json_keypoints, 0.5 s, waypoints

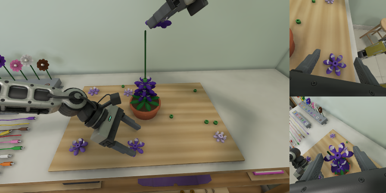R 527 -136 364, 51 55 -67, 73 -68 0, 70. L 362 -29 68, -24 -70 -67, -95 32 0, 80. Base. Head -11 42. Camera 122 -16 461, 73 -14 -67, -19 -98 0
{"right": {"points": [466.3, -201.9, 443.6, 494.1, -105.7, 363.4, 560.3, -167.2, 363.6]}, "left": {"points": [390.8, 55.3, 148.6, 314.6, -12.7, 68.0, 409.7, -45.2, 68.1]}, "base": [0.0, 0.0, 0.000], "head": [-0.195, 0.734]}

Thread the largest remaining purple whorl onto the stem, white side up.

{"right": {"points": [461.9, -165.8, 440.0, 490.0, -70.0, 359.8, 555.5, -130.6, 360.0]}, "left": {"points": [391.0, 55.4, 148.9, 314.8, -12.7, 68.3, 409.9, -45.1, 68.4]}, "base": [0.0, 0.1, 0.000]}
